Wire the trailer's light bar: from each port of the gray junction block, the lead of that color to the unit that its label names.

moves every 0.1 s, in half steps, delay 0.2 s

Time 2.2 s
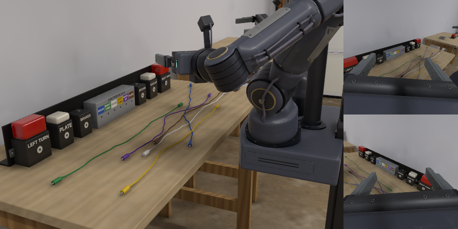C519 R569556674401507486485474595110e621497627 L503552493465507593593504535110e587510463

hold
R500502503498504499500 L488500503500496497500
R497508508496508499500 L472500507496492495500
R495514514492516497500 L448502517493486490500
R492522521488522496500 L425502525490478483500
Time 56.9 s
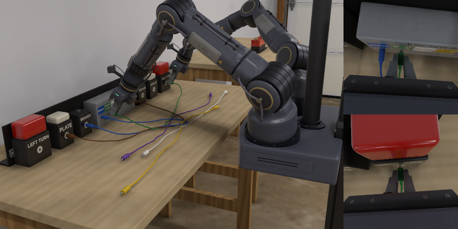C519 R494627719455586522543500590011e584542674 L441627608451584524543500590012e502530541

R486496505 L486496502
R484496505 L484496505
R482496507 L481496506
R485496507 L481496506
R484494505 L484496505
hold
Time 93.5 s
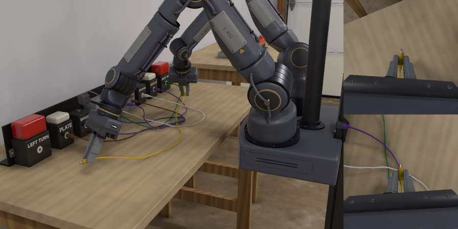C519 R508621650505589546600499491012e559512623 L437621496457586474448500585011e513511502

R439498488502462501500 L455496534500532500500
R440498484500462500500 L456496533502532501500
R443498480499464502500 L459496532502532501500
R439498475499462502500 L464496533500534500500
R444498472500462500500 L468496531499532502500
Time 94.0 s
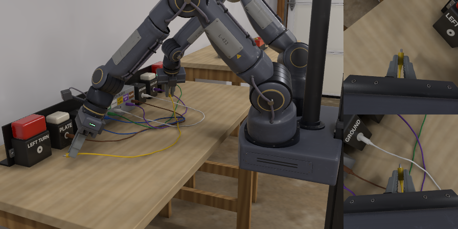C519 R491621647489588545597499525012e555515623 L424621505451587487474500597011e508516497

R445496467500462500500 L470498530499532502500
R446498463499462502500 L473498530500532500500
R449500461499462502500 L477498528500532500500
R449498458499462502500 L480498527500534500500
R450498456500462500500 L484500525500534500500
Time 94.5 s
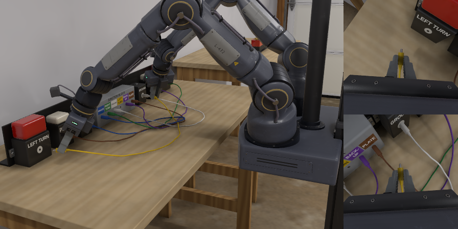C519 R476621638474589539583500556012e551519624 L416621513450587501503500600011e504522490

R450500456500462500500 L485500524502532501500
R452502457499462502500 L486504522502532501500
R456504463499464502500 L487506521500530500500
R460514471499466502500 L483514523500526500500
R464524478500468500500 L480520525500522500500
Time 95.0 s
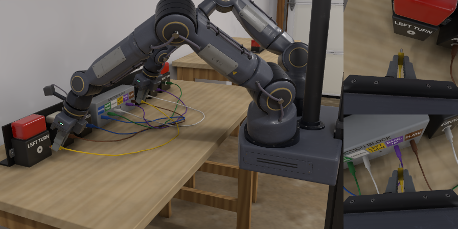C519 R463622627463589528560500580012e547524626 L412622518452587516532500595011e501530481

R474526491500478500500 L484522518499516502500
R486520499499486502500 L490518510499510502500
R496512502 L496508505
hold
hold
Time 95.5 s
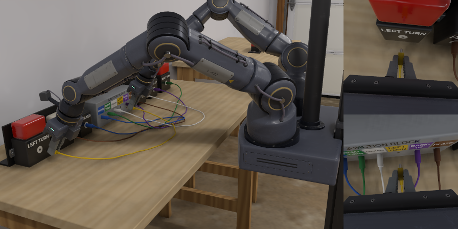C519 R456627624458589520544500590012e544530629 L408627522455586521543500590011e496538480

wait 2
R498498503 L498498503
R491498506 L491498506
R484498508500498500500 L483496510
R479498512 L476496512
R479496512 L476496512
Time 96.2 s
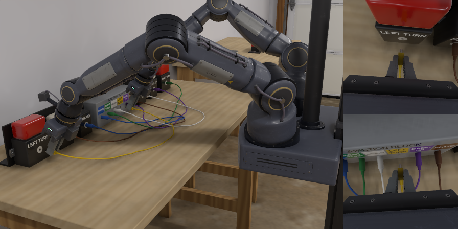C519 R453627625458589520544500590012e543532629 L405627524455586521543500590011e495539481

R483496510502500501500 L482496511
R488498506 L487496508
R491498506 L491498506
R494498505
hold
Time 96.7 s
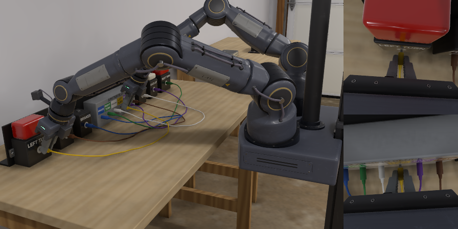C519 R450627627459589520543500590012e541536630 L401627526455587521543500590011e492543483

hold
R492496507 L492496504
R489496509 L486496505
R486496509 L484496508
R483496510 L481496509502500504500
R483496510 L479496509
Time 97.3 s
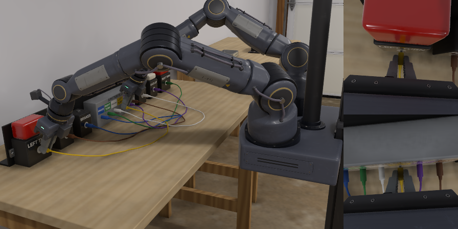C519 R449627627459589520543500590012e540537630 L400627526456587521544500590011e491544484

R484496508
L485494507
R487496508
R494496505 L493496502
R502498501e503486492 L501496498
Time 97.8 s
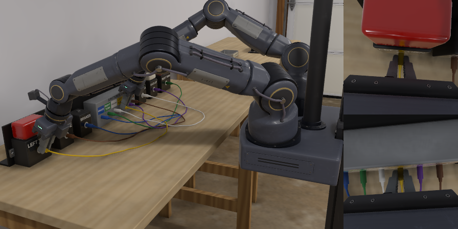C519 R448627628460589520544499590012e539538630 L399627526457588522544500590011e491546485

R504498501 L504496498
R506498499 L504496498
hold
hold
hold
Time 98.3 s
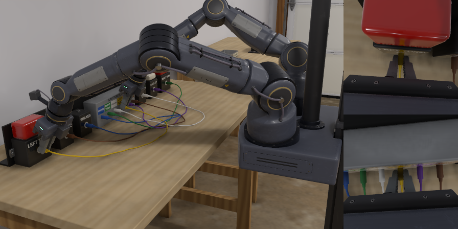C519 R448627628458588520544500590012e540536629 L399627526455586522544500590011e491544483

L504496498
hold
R503498502 L503496500
R500498503500500500511 L500496500500500500512
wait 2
L502498501
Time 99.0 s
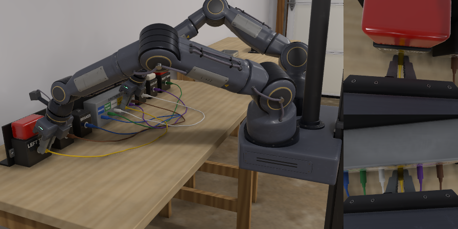C519 R448627628458588521543500590012e540536629 L399627526455586523544500590011e491544483

hold
hold
hold
hold
hold
hold
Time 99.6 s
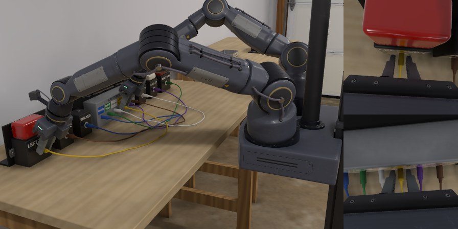C519 R448627628458588521543500590023e540536629 L399627526455586522544500590023e491544483

L504496501
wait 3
R508488499 L507490500
R516474495 L512480497
R532454494 L524462490
R548442498 L533452485
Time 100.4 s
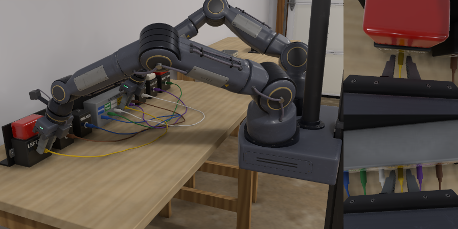C519 R449625628458588521543500590023e541534629 L400626526455586522544500590023e492542483

R567440510500500503500 L543444482499500502500e538446486
R582442523502500504500 L553440479500500503500e547440483
R590448533502500507500 L562440473502500504500
R594450537502500507500 L568442468502500504500
R596452538504500505500 L571444467502500504500
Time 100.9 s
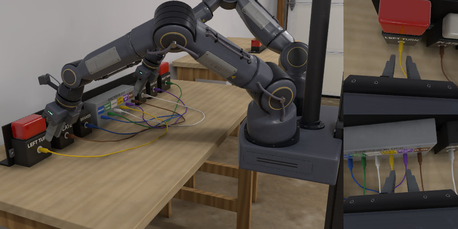C519 R467611631455587522543500590023e558517632 L412612520453585523544500590023e504528477

R595452540504502505500 L571444470502500504500
R589456538502502504500 L564450473
R576462531502500504500 L554458477500500503500
R557472524 L537472483
R538480516500500503500 L525480489502500501500
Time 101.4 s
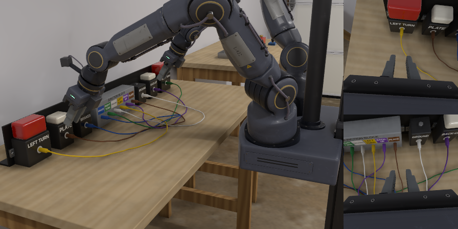C519 R489599640451584524544500590023e582504635 L428599513450583524543500590023e522515472

R518492506
hold
L502498501
hold
hold
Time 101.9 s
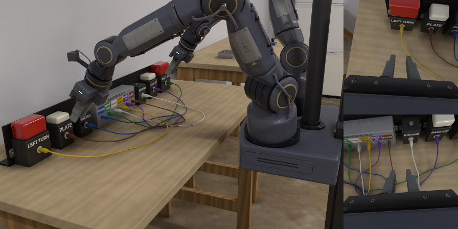C519 R494597642450583524544500590023e587502635 L431596511450583524543500590023e526513471

hold
L503498500
R502498501
L503498500
hold
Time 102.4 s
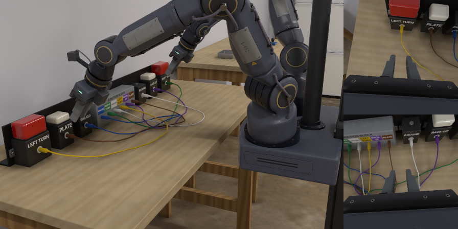C519 R494597642450583524544500590023e587502635 L431596511450583524543500590023e526512471

hold
hold
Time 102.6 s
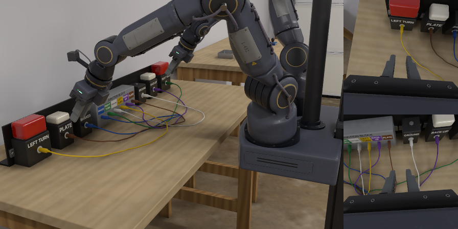C519 R494597642450583524544500590023e587502635 L431596511450583524543500590023e526512471

hold
hold
hold
hold
L503498500
done
